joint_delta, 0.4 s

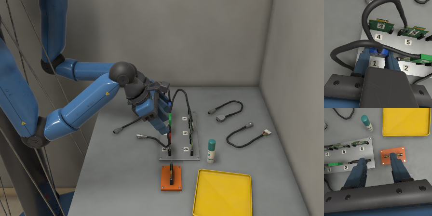R joints -23 4 124 -3 -97 -170, 497 -49 209, 49 16 -86, 22 -97 -5, 50. L joints -2 -22 117 -12 -53 17, 450 239 75, 68 14 -72, 19 -98 -1, 35. Torso joints 751. Base. Camera 687 -875 873, -19 79 -58, 98 21 -2

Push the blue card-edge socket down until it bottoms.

R501503495501501500500 L496513478492488508490 B500500500
